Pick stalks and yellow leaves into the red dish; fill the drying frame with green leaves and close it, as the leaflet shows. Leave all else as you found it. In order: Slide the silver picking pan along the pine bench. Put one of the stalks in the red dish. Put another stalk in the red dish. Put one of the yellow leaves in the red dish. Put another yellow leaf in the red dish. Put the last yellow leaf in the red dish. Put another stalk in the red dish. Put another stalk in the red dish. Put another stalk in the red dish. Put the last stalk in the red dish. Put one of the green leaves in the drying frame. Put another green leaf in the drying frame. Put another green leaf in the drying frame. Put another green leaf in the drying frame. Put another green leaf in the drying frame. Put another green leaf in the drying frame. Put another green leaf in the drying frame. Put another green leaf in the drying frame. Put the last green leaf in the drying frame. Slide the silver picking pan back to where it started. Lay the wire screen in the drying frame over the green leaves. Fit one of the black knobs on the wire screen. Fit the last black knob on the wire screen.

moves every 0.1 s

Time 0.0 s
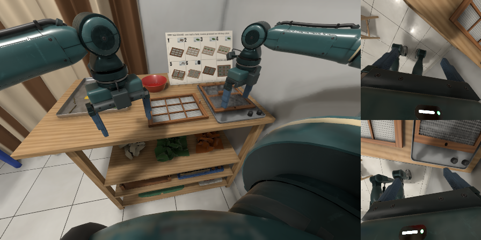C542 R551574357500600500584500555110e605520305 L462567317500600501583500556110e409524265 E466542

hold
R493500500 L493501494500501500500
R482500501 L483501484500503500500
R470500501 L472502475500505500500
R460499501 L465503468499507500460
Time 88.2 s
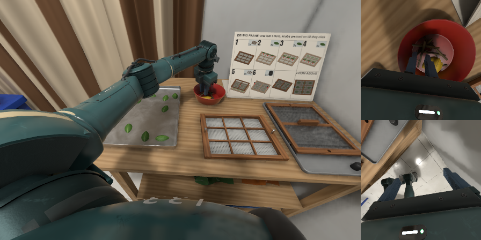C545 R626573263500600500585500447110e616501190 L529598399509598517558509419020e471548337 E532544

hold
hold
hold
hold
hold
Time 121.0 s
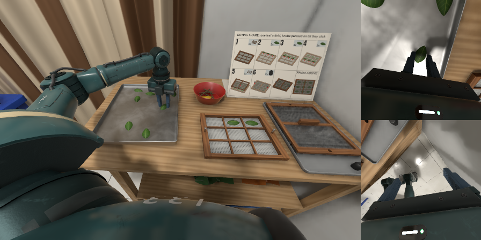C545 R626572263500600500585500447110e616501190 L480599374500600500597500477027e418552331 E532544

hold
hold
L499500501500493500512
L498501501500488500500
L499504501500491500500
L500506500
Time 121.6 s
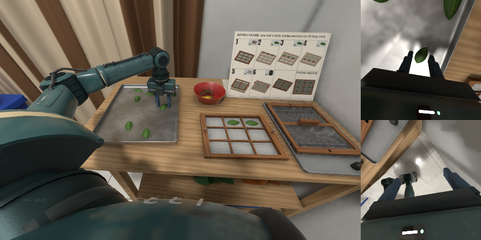C545 R626572263500600500585500447110e616501190 L479600375500600500599500488039e418552331 E532544

L500505500
hold
L500502500500500500500
L500502500500500500488
hold
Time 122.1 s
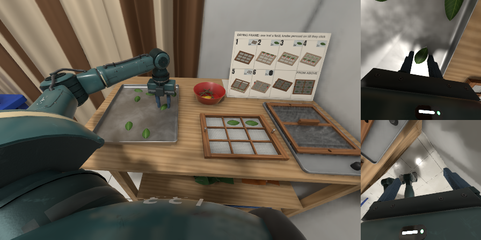C545 R626572263500600500585500447110e616501190 L479601375500600500599500489035e418552331 E532544

hold
hold
L500502500
L500499500
L500497500
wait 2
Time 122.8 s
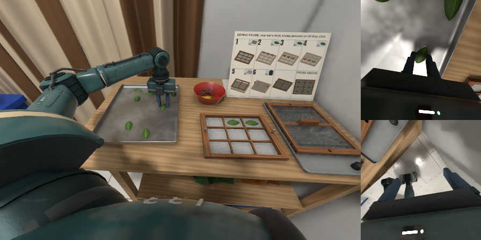C545 R626572263500600500585500447110e616501190 L479600375500600500599500489027e418552331 E532544

hold
hold
L500500500500497500512
L499501499500494500500
L499504499
L500505500
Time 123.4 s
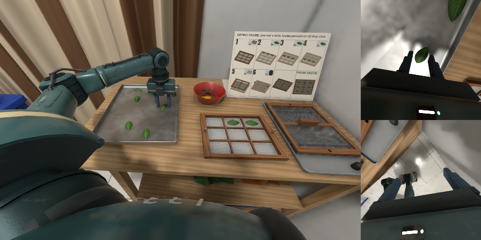C545 R626572263500600500585500447110e616501190 L479600374500600500600500494039e418552331 E532544

L500504500
hold
hold
L500503500499500500488
L500502500
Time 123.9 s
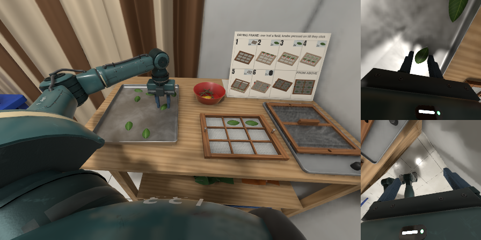C545 R626572263500600500585500447110e616501190 L479601375500600500600500494032e418552331 E532544

L500500500
L501497500
L500496500
hold
hold
hold
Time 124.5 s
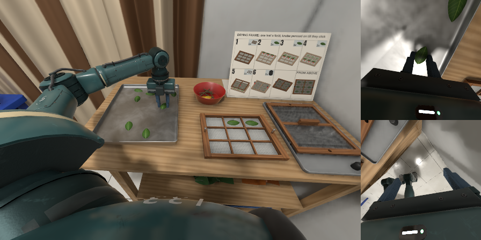C545 R626572263500600500585500447110e616501190 L479600374500600500600500494029e418552331 E532544

L502487500500502500500
L506475498500506500500
L519472491500515500500
L532477484500524500500
L539485481500529500500
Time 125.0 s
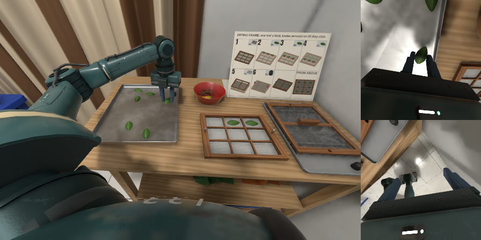C545 R626572263501600500585500447110e616501190 L484590372500600500598500478029e423550333 E532544

L540493481500531500500
L538498482500531500500
L536500483500531500500e525498507
L535500483500531500500
L536500483500531499500
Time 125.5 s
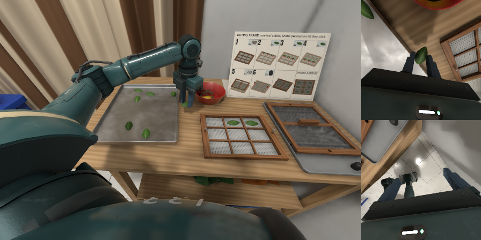C545 R626572263501600500585500447110e616501190 L507587361500600500565500424029e437550338 E532544

L537501482500531499500
L538501482500531500500
L540502481500530500500
L541505480500528500500
L532510484500520500500
